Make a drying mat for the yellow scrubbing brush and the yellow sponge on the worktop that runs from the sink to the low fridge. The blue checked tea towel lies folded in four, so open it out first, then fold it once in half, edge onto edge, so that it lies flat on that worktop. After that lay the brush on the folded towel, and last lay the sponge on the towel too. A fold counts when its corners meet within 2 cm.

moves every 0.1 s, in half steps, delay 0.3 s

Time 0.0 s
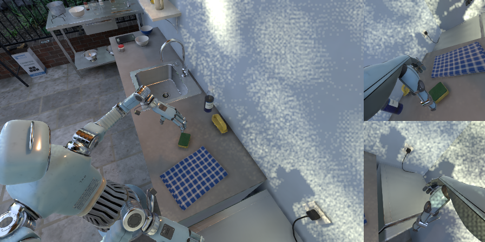C553 R498692256500600500592500462108t516523626i525655627m507655627r489656622l472656603e413662215 L481696386500600500408500538108t516477626i525345627m507345627r489344622l472344603e397701422

hold
Li499500500m500502500
Li497500500m499522502r500512503l500503502
Li494500500m498556491r499548501l502530515
Li493500500m500572472r500579478l507571508
Lm502560455r501575450l509587472
Li497500500r501543453l504559448
Lm501510482r501513473l502523458
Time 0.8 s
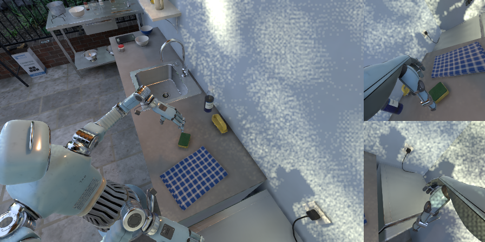C553 R498692256500600500592500462108t516523626i525655627m507655627r489656622l472656603e413662215 L481696386500600500408500538088t516477626i519345627m505400618r488394622l475379618e397701422

Lm500502494r501501495l500502479
Lr501501497
Ll501500495
Ri498500500m499490502r500497501
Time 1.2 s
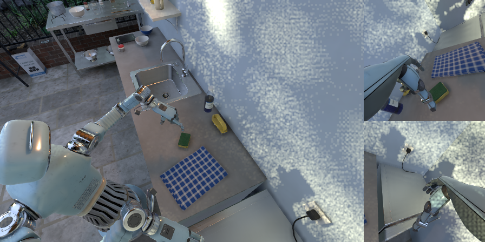C553 R498692256500600500592500462108t516523626i525655627m507655627r489656622l472656603e413662215 L481696386500600500408500538073t516477627i516345627m507431583r489436575l478439570e397701422

Ri495500500m498459499r499473504l501488509 Lr500500498
Ri493500500m499433480r500429489l505449516 Ll501500499
Ri493500500m501430458r501419463l508415493
Ri496500500r502441448l507421455
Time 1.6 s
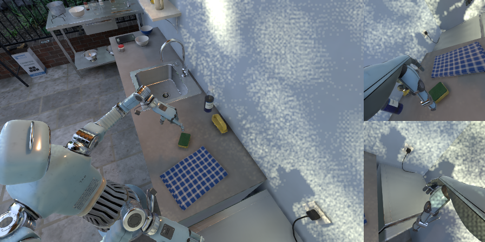C553 R498692256500600500592500462108t516523626i524655627m506649628r489654623l472656603e413662215 L481696386500600500408500538073t516477626i516345627m507431582r490437573l479439563e397701422

Rr502476462l503459446
Rm501496491r501495487
Rt500499500m501498493r500499497l501500492
Rr500499497l501500497
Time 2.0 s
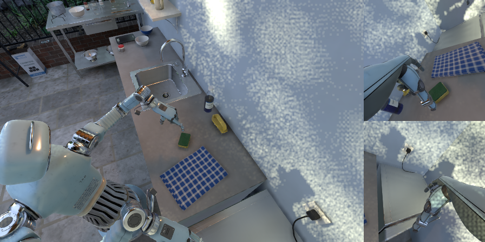C553 R498692256500600500592500462075t516522626i516655627m506571588r490565577l480560575e413662215 L481696386500600500408500538073t516477626i516345627m507431582r490437572l479439563e397701422

Rt500500499r500499497
R498502503502500501500r500499497
R496506511508500502500r500500498l501500499
R495512520511498504500e500498500
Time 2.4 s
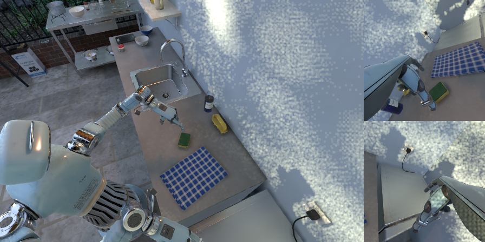C553 R498692256500600500592500462074t516522627i516655627m507569581r490563573l479561564e413662215 L481696386500600500408500538073t516477626i516345627m507431582r490437572l479439563e397701422

R494516526518498506500t500498500e500496500 L498498499
R491518534523500509500e498496499
R486520543529500510500e502496504
R484522551532500512500e502494504
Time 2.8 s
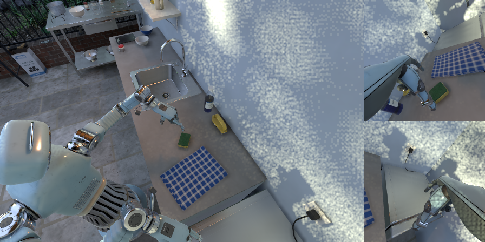C553 R497694261497600508593506463071t516524627i516655627m507569581r491563572l480561563e413662215 L481696386500600500408500538073t516477626i516345627m507431582r490437572l479439563e397701422

R480522558537502515500e502494504
R473520565543506518500e502496504
R469516572548508521500e502494504
R466512577550510525500e502496504
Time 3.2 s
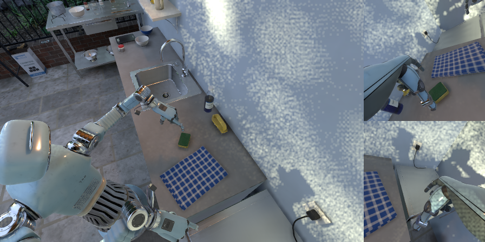C553 R493699273488594532591524465073t516523627i516655627m507569581r491563572l480561563e413661215 L481696386500600500408500538073t516477626i516345627m507431582r490437572l479439563e397701422

R465506579554512530500e502496504
R463496583559516535500e502498504
R460486583563522539500e502496504
R463476583564526545500e501494503
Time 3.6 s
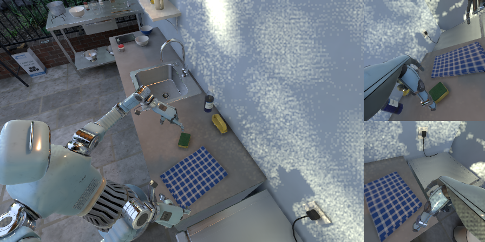C553 R485701292476572565581552473073t516523627i516655627m507569581r491563572l480561563e414660216 L481696386500600500408500538073t516477626i516345627m507431582r490437572l479439563e397701422

R468464578565530550500e501490503
R475452574564534557500e501496503
R484444567566538562500e501494503
R495438560567542568500e501496503
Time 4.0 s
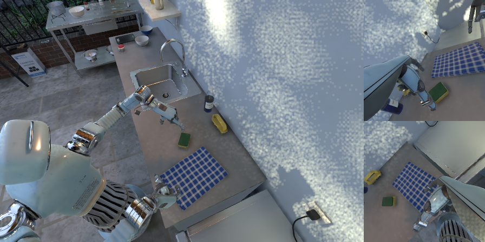C553 R478696309474531591559580489073t516523627i516655627m507569581r491563572l480561563e414659217 L481696386500600500408500538073t516477626i516345627m507431582r490437572l479439563e397701422

R507432546564544573500e501498503
R522432534564546577500e501496503
R535436523565548583500e501494503
R548442510565550587500e501496503
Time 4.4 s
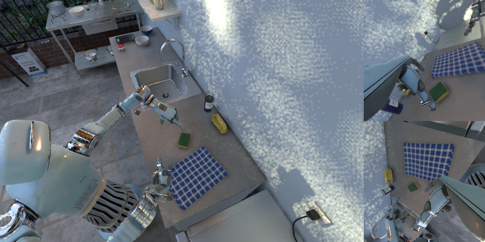C553 R478678325509472595511596527073t516523627i516655627m507569581r491563572l480561563e415658218 L481696386500600500408500538073t516477626i516345627m507431582r490437572l479439563e397701422

R559452495563550591500e503492506
R567464484562552592500e501490505
R574478474561552597500e503494506
R575492468562554599500e506492510
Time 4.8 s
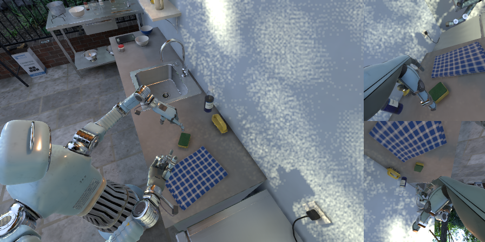C553 R490665326566457562474565572073t516523627i516655627m507569581r491563572l480561563e415655220 L481696386500600500408500538073t516477626i516345627m507431582r490437572l479439563e397701422

R571504463564554600500e504488509
R566516460565556602500
R559530459565556599500
R551538458556558586500
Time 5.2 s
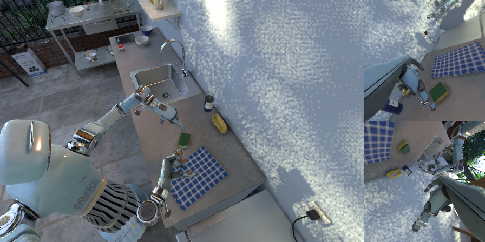C553 R508665317599504516484504599073t516523627i516655627m507569581r491563572l480561563e416653222 L481696386500600500408500538073t516477626i516345627m507431582r490437572l479439563e397701422

R545548455539556572500e512506519
R535560456516548559500e516522521
R517574464493534547500e517540519
R495580474478514541500e518546520
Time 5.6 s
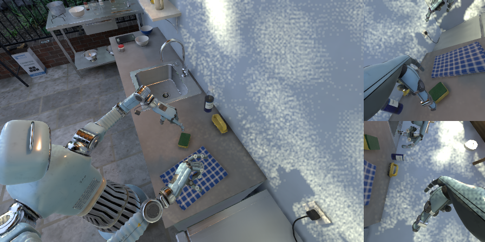C553 R518674308581559493530470591073t516523627i516655627m507569581r491563572l480561563e417651224 L481696386500600500408500538073t516477626i516345627m507431582r490437572l479439563e397701422

R476576486475496539500e513544517
R461566500478484538500e513536522
R447560511481474535500e511538521
R439550517487466534500e509536519
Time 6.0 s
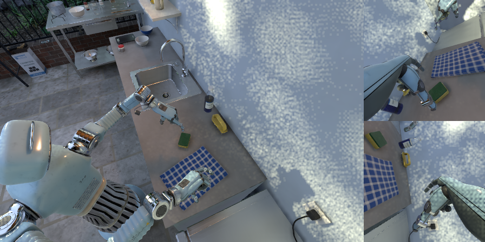C553 R518693300549583474554494584073t516523627i516655627m507569581r491563572l480561563e421660230 L481696386500600500408500538073t516477626i516345627m507431582r490437572l479439563e397701422

R432542520493462531500e507532516
R431530522498458527500e505530515
R431518522502456524500e504528516
R436510522507458520500
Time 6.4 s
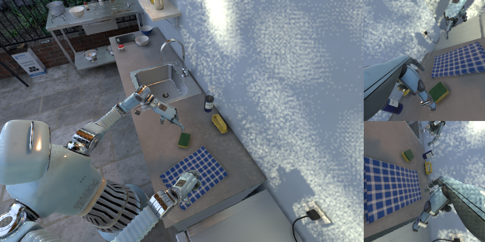C553 R506704303535590474535513593073t516523627i516655627m507569581r491563572l480561563e423666233 L481696386500600500408500538073t516477626i516345627m507431582r490437572l479439563e397701422

R441502521510460515500
R447498515511464513500
R453496512513468510500
R462494510512472507500
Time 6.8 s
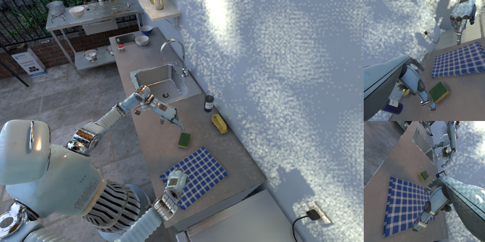C553 R491708309526596487501513599073t516523627i516655627m507569581r491563572l480561563e424673235 L481696386500600500408500538073t516477626i516345627m507431582r490437572l479439563e397701422

R470492508510478506500
R478494506507482504500
R485498502505488503500
R492498502
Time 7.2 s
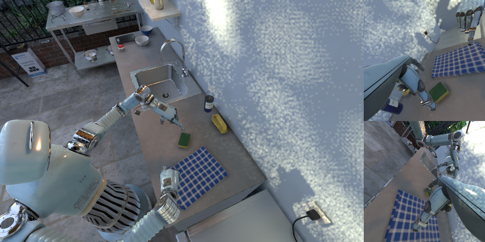C553 R481707312521598503475503597073t516523627i516655627m507569581r491563572l480561563e424677238 L481696386500600500408500538073t516477626i516345627m507431582r490437572l479439563e397701422

hold
R498498499500500500500
hold
hold
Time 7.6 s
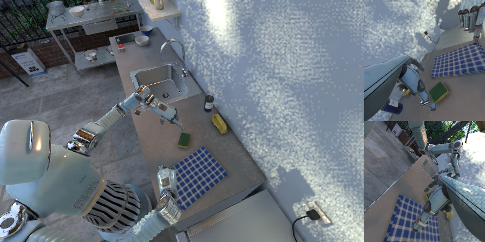C553 R478707313519598506470500595073t516523627i516655627m507569581r491563572l480561563e424678238 L481696386500600500408500538073t516477626i516345627m507431582r490437572l479439563e397701422

hold
L507516500500498500500t500498500i500503500
L518534501500496500500t500492502i500511500
L528550503500494500500t500491502
L537562504501492498500t500494502i500505500
L542574504501490498500i500502500
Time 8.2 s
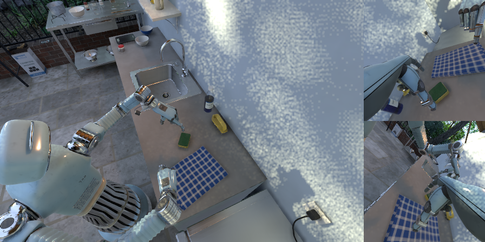C553 R478707313519598506470500595073t516523627i516655627m507569581r491563572l480561563e424678238 L482698386500600500407500537070t516476626i516347627m507431582r490437572l479439563e397702421

L543578502500490500500t500497498i500501500
R500500500 L538574502500490500500t500497501i500504501m500501499r500500499l501500499
L533564503501492498500t500499500i500501500m500501500r500499500l501500500
L524550503t500499498r500499500
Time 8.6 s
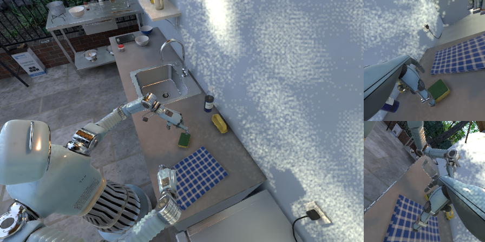C553 R478707313520598506470500595073t516523627i516655627m507569581r491563572l480561563e424678238 L490711387500600500405500532060t516469629i516355627m507431582r490437572l479439563e396706419

L516536500499496497500t500500497m500500501r500500501
L505520499i500499500
hold
hold
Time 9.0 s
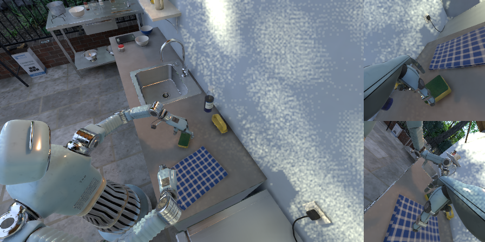C553 R479707313519598506470500595073t516523627i516655627m507569581r491563572l480561563e424678238 L497726387499600500404499527057t516468628i516357627m507432581r491437572l479439563e397713416

L500498500r500500499
L500502500t500494501i500506500
L500522500t500488501i500512500
L498544499t500488501i500512500
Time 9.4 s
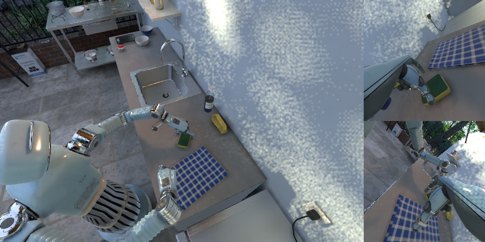C553 R479707313519598506470500595073t516523627i516655627m507569581r491563572l480561563e424678238 L498727387500600500403500526056t516466627i516356627m507432582r491437572l479439563e397714415

L500550500t500488501i500512500
L498544499t500488500i500512500
L498526499t500488500i500512500
L498510499t499490499i500505500
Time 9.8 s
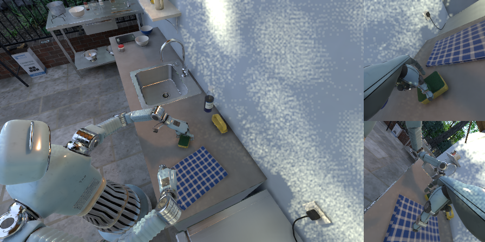C553 R479707313519598506470500595073t516523627i516655627m507569581r491563572l480561563e424678238 L498735387500600500403500526036t517453628i516370627m507431582r491437572l479439563e395717414

Lt499495499i500505500
Lt499499500i500503500m500500499
Lt500497500i501507500m500501496r500500497l501500498
Lt500495500i501509500r500501496l501500496
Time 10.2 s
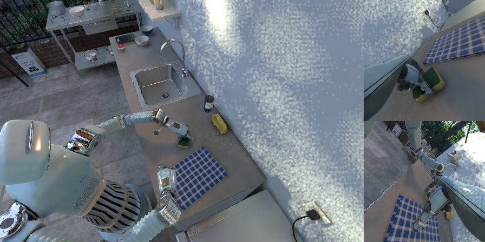C553 R478707313519598506470500595073t516523627i516655627m507569581r491563572l480561563e424678238 L498738387501600500403501526023t517444628i516377627m507431582r491437572l479439563e393718413

Lm500501496
Lt500494500i501508500m501501496r499500496l501500496
Lt500494500m501501496r499500496l501500497
Lt499494500i500507500r500500496l501500497
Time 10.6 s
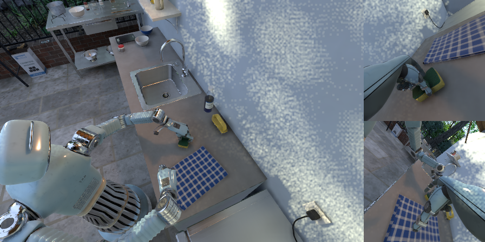C553 R478707313519598506470500595073t516523627i516655627m507569581r491563572l480561563e424678238 L498738387501600500403501526020t517443628i517382627m507431580r491438568l480439559e393718413

Lm500501496r500500496l500500497
Li500505500r500500496l500500497
Lt499496500i500503500r499500496l500500497
Lt499497500i500502500m501501496r499499498l500499498
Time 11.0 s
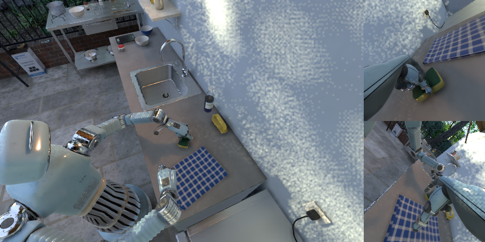C553 R478707313519598506470500595073t516523627i516655627m507569581r491563572l480561563e424678238 L498738387501600500403501526017t517441628i516385627m507431580r491438564l479439555e394718413

Lt499498500i500501500r499498500l501499500
Lr500498502l501500502
Lr500499503l501501503
Lt500496499i501506499r500499501l501501501
L499500502t499494499i501508499r499499498l501500499
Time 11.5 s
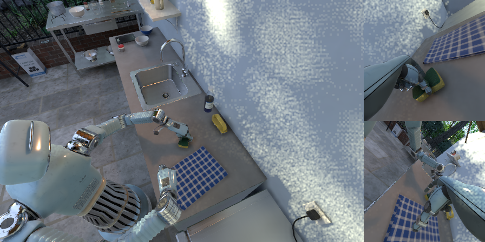C553 R478707313519598506470500595073t516523627i516655627m507569581r491563572l480561563e424678238 L498738387501600500403501526017t517441628i516383627m507431579r490437561l479438553e393718413

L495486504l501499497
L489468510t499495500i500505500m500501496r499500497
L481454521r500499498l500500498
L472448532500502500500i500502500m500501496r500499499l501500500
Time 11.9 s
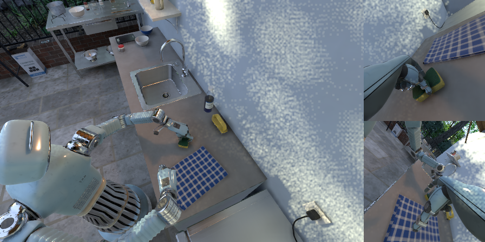C553 R478707313519598506470500595073t516523627i516655627m507569581r491563572l480561563e424678238 L498738387501600500403501526017t517441627i516384627m507431579r491437562l479439555e394718413

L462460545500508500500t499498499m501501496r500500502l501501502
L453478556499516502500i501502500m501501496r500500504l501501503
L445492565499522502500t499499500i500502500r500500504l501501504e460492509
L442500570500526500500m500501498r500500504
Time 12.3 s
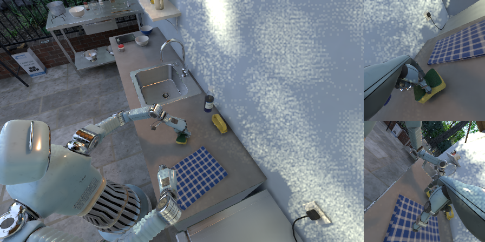C553 R479707313519598506470500595073t516523627i516655627m507569581r491563572l480561563e424678238 L494729392501600500404501527014t517439628i516385627m506431578r490436560l478438552e391714416

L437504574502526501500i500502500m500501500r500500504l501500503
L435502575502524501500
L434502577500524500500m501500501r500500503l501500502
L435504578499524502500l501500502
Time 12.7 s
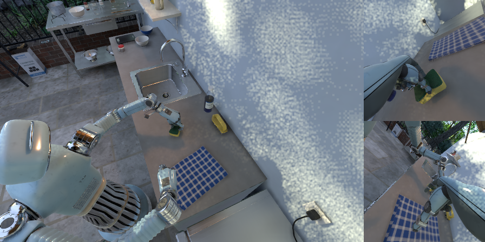C553 R479707313519598506470500595073t516523627i516655627m507569581r491563572l480561563e424678238 L483727405500600500409501541015t518440627i516384627m506431577r491437564l479439557e383712418

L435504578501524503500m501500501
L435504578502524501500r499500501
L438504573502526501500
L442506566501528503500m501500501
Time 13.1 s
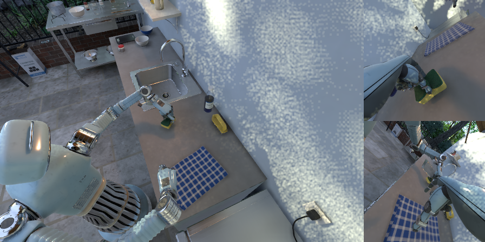C553 R478707313519598506470500595073t516523627i516655627m507569581r491563572l480561563e424678238 L467727424501600499419501559016t518440628i516384627m506432578r491437568l479439560e376707421

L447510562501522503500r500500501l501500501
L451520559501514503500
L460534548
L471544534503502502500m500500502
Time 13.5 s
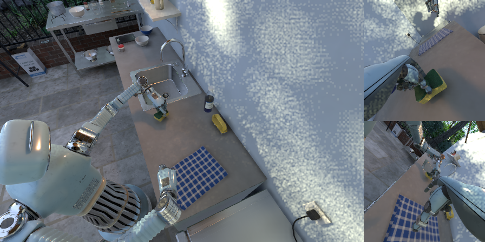C553 R478707313520598506470500595073t516523627i516655627m507569581r491563572l480561563e424678238 L455728438501600499430501572016t518440628i516384627m507432578r490437569l479439561e378702423

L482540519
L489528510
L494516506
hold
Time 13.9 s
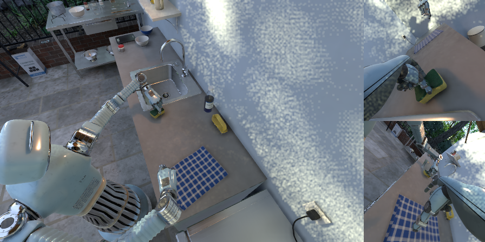C553 R479707313519598506470500595073t516523627i516655627m507569581r491563572l480561563e424678238 L446736449501600500435501576016t518440628i516384627m506432579r491437570l479439561e380699425

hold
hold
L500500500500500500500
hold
